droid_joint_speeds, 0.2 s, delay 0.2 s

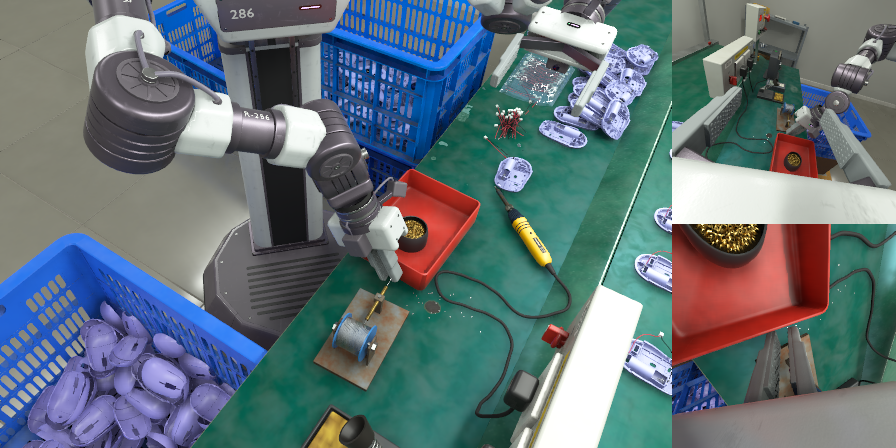R joints 83 0 -116 102 -46 -33 -135, 442 124 28, 30 35 -89, 59 66 46, 12. L joints -25 43 65 134 -68 28 -110, 366 323 314, 69 -70 -19, -71 -71 2, 104. Torso joints 700. Camera 897 -70 742, -63 14 -77, 20 98 1

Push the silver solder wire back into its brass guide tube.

[0.01, 0.07, -0.01, -0.02, 0.05, 0.05, -0.09, 0.88, 0.00, 0.00, 0.00, 0.00, 0.00, 0.00, 0.00, 0.00, 0.000]
